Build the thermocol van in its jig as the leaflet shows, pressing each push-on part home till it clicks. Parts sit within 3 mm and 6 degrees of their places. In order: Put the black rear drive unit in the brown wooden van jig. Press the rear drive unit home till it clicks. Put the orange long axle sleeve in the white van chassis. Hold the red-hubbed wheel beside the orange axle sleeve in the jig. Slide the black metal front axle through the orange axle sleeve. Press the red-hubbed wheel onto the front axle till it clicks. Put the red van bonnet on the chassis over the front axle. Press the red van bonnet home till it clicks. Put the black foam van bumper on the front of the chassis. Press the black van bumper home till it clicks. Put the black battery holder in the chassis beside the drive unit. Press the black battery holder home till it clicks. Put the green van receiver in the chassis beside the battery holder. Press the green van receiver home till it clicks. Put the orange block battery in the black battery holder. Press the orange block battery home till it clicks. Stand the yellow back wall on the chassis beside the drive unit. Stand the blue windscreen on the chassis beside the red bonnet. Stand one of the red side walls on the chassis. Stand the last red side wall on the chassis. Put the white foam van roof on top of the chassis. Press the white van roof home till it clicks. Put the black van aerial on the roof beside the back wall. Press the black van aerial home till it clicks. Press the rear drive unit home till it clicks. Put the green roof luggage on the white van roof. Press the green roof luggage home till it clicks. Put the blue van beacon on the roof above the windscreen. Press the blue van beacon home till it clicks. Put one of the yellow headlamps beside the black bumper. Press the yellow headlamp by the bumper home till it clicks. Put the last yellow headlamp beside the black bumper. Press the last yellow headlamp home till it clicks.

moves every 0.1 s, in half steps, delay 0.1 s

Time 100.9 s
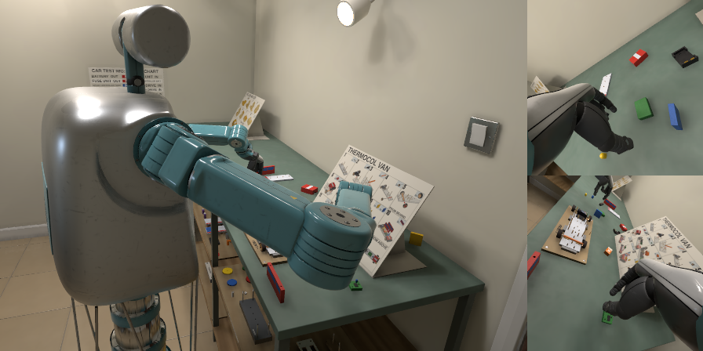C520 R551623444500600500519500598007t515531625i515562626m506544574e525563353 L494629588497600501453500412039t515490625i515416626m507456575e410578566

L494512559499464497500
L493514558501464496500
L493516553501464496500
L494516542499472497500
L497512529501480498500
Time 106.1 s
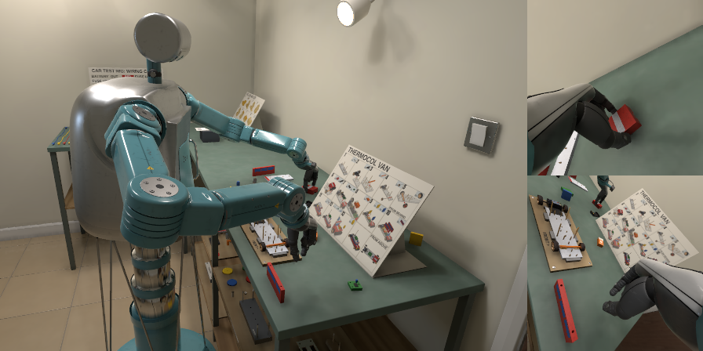C520 R528623440500600500565500576007t515531625i515562626m506544574e460563374 L556645608501600500439500421025t515482624i515427625m507456573e470585608

L500482500t501489499i501510499m500500497
L500464498500504500500m500500497
L495442486500518500500t500490499m500500497
L490430471500530502500m500500497
L483432455500536502500
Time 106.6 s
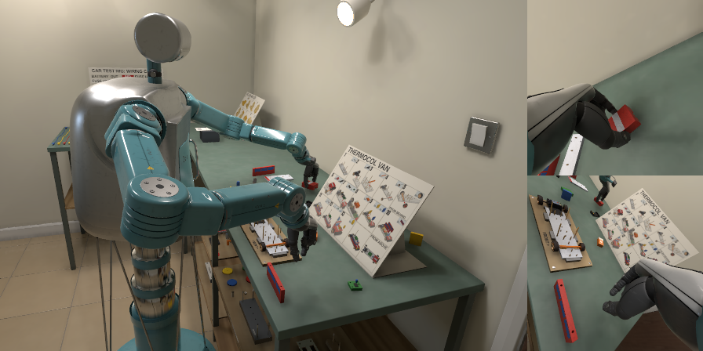C520 R528623440500600500565500576007t515531625i515562626m506544574e460563374 L555636606501600500432501426022t515479624i515428625m507456569e468581613

L480442440500538500500t501489498i501511498m500500497e484474529
L477452430500538500500
L476460426498538502500t501489498m500500497
L474468422498538502500
L476472420500538500500
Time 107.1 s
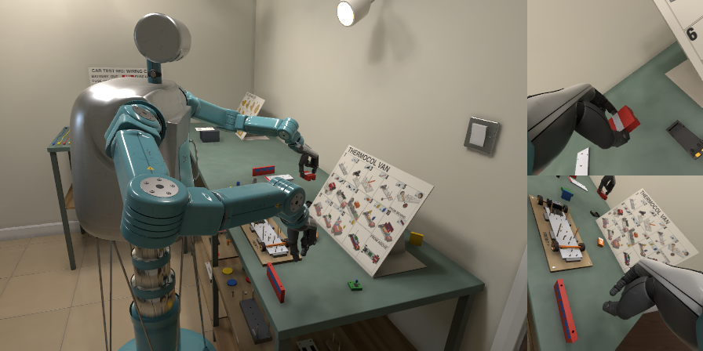C520 R528623440500600500565500576007t515531625i515562626m506544574e460563374 L549622589501600500411500454019t515477624i515430625m507456565e464577618

L474478418500538500500m500499498
L474480418498538502500
L472482418498538502500
L474486416500536500500e513496491
L472490416500536500500
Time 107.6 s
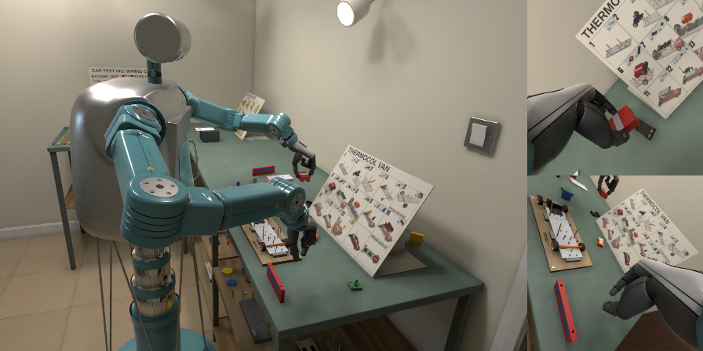C520 R528623440500600500565500576007t515531625i515562626m506544574e460563374 L541617567500600500401500488019t515476624i515431625m507455562e466577616

L472490416498538500500
L472492416498538502500
L474494418500538502500
L474496416500538500500
L472500416498538500500
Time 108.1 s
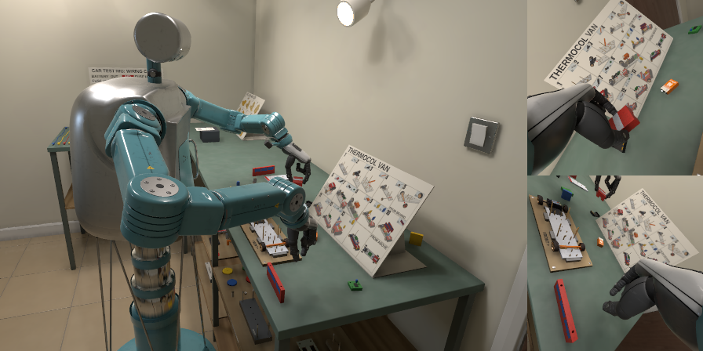C520 R528623440500600500565500576007t515531625i515562626m506544574e460563374 L534614544500600500403500523018t515476624i515431625m507455562e472578610

L472502416498538500500
L472504416500536500500
L472506416500536500500e529502464
L472508418500538500500
L474510418498538500500
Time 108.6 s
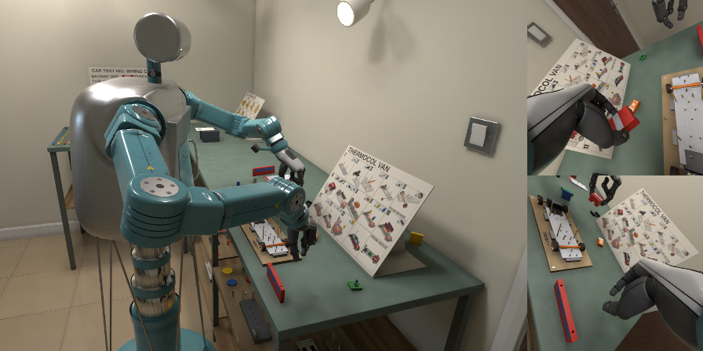C520 R528623440500600500565500576007t515531625i515562626m506544574e460563374 L525616519500600500418500558018t515476624i515431625m507455562e479580601

L474514418498538500500
L472516418500538500500
L472520418500538500500
L474528420500536500500
L476536426498536500500
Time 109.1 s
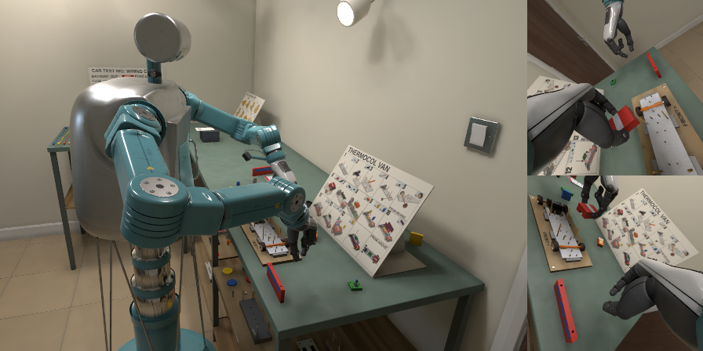C520 R528623440500600500565500576007t515531625i515562626m506544574e460563374 L518621497500600500443500582018t515476624i515431625m507455562e485583586

L479548434498538500500
L482558446500536500500
L488554467500526500500
L495542486498514500500
L498524498
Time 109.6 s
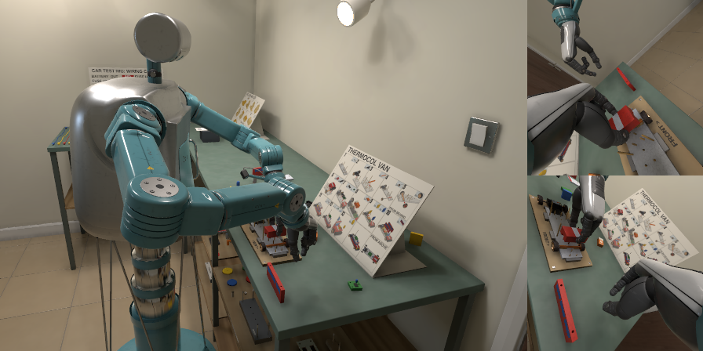C520 R528623440500600500565500576007t515531625i515562626m506544574e460563374 L514633485500600500466500594018t515476624i515431625m507455562e485587577

hold
L502500502500500500500
hold
hold
L500500500
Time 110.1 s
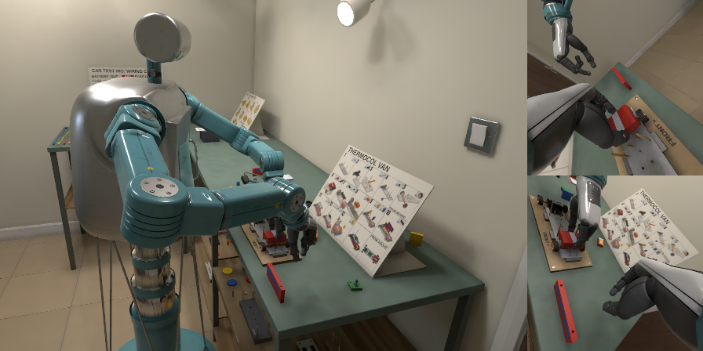C520 R528623440500600500565500576007t515531625i515562626m506544574e460563374 L514635485500600499468501595021t515478624i515429626m507455562e485588577

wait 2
L500500500498502500500
L502502500494502498500
L504506500492502497500
L502510498
L500512498
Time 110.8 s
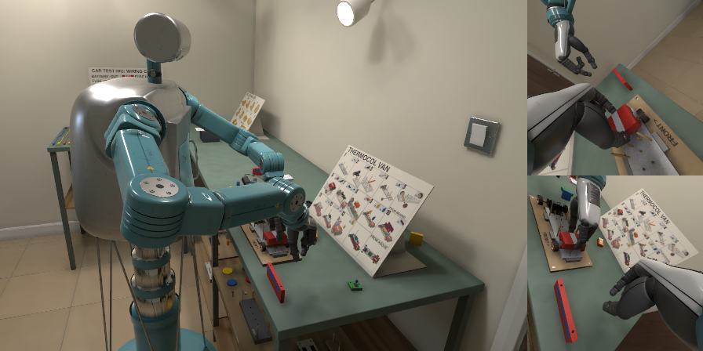C520 R528623440500600500565500576007t515531625i515562626m506544574e460563374 L515636485501600495469505595024t515480624i515427626m507455562e483589578

L498510500
L498508500
L500506500
L500506500
L500506500
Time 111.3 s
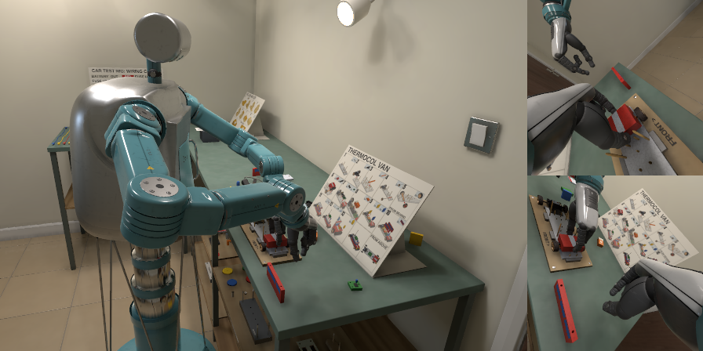C520 R528623440500600500565500576007t515531625i515562626m506544574e460563374 L514638485501600495469505595026t515481625i515426626m507455562e483590578

L500508500
L500508500
L500506500
L500504500
hold
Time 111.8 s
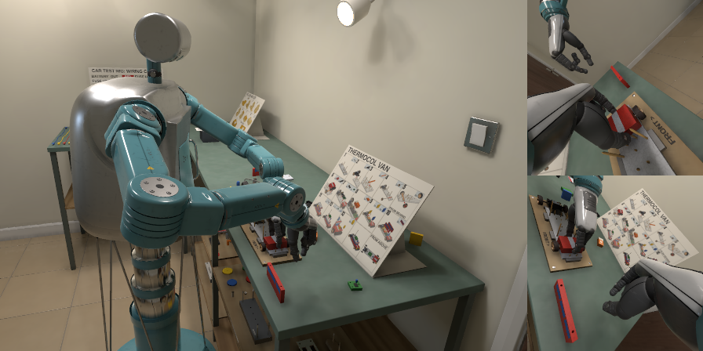C520 R528623440500600500565500576007t515531625i515562626m506544574e460563374 L514640485501600495469505595026t515481625i515426626m507455562e482591578

hold
Lt500493499i501508499
Lt500499500i500501500
Lt500501500i500499500
Lt500501500i500498500
Lt500502500i500498500
Lt500503500i500498500
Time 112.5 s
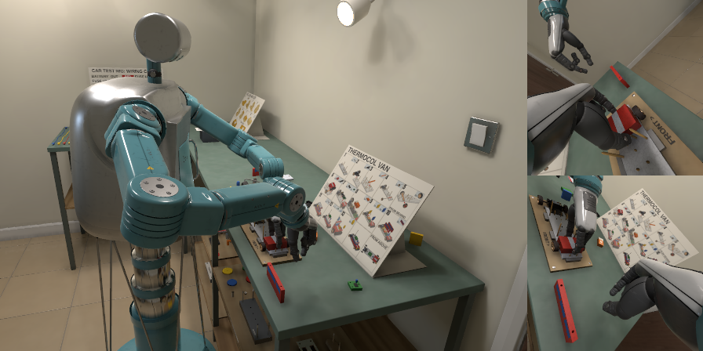C520 R528623440500600500565500576007t515531625i515562626m506544574e460563374 L514640485501600495469505595029t515483625i515423626m507455562e482591578

Lt500507500i500494500m500501504
Lt500506500m500502507
Lt500503500i500497500m500501509
Lm500501507
L500494500t500499500m499499505
